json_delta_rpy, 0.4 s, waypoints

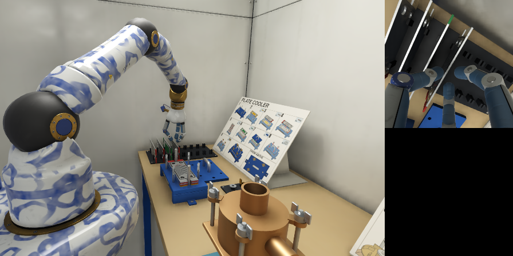R 552 373 934, 5 20 -98, 96 -28 -1, 20, tips 0 -18 146, 15 9 147, -16 9 146. Base. Camera 53 -462 1232, 56 79 -25, 82 -57 2

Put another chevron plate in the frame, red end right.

{"arm": {"position": {"x": -0.2, "y": 0.1, "z": -22.0}, "rotation": {"roll": 0.3, "pitch": -0.4, "yaw": 0.0}, "thumb": {"thumb_x": 0.0, "thumb_y": -0.1, "thumb_z": 0.0}, "index": {"index_x": 0.6, "index_y": 0.4, "index_z": -0.7}, "middle": {"middle_x": 0.1, "middle_y": 0.0, "middle_z": 0.0}}, "base": {"forward": 0.0, "left": -0.3, "turn_left": 0.0}}
